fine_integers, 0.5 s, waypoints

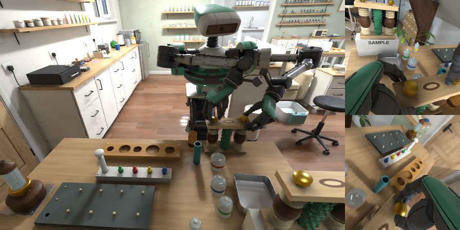R 535 -51 172, 1 1 -100, 27 -96 -1, 21, tips 12 27 124, 24 62 125, 6 65 125, -11 43 56, -22 42 51. L 534 76 152, 0 -70 -71, -100 1 -1, 52, tips 16 -12 125, 24 -80 125, 6 -79 125, -10 -43 56, -22 -42 51. Base. Camera 1111 -194 530, -86 -4 -51, -3 100 -2
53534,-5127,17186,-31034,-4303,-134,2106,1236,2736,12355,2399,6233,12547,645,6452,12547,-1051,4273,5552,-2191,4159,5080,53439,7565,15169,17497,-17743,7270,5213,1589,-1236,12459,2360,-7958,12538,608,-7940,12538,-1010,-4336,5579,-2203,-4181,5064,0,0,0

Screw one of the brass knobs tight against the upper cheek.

53474,-5083,17085,-31264,-2773,-29,606,1664,4248,11962,2290,5605,12329,582,5659,12247,-1077,4302,5516,-2106,4073,5154,53435,7566,15171,17466,-17751,7262,3715,1708,-4232,11856,2250,-6430,12242,549,-6454,12206,-1022,-4359,5566,-2165,-4183,5056,16,-17,-1
